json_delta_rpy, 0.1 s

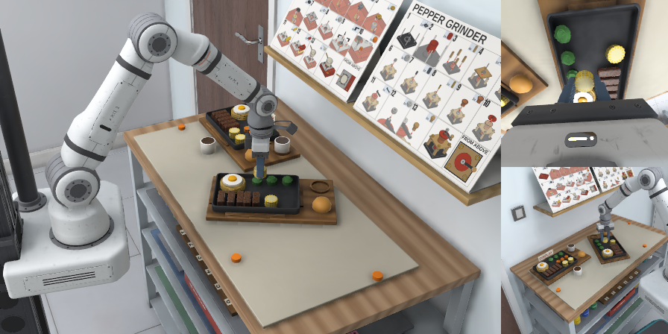R 572 118 958, 0 1 -100, -29 -96 -1, 35. Base. Camera 181 -1333 1968, 20 81 -55, 97 -24 0

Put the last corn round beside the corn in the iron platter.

{"arm": {"position": {"x": 14.0, "y": -22.0, "z": -2.5}, "grip": 0.28}}
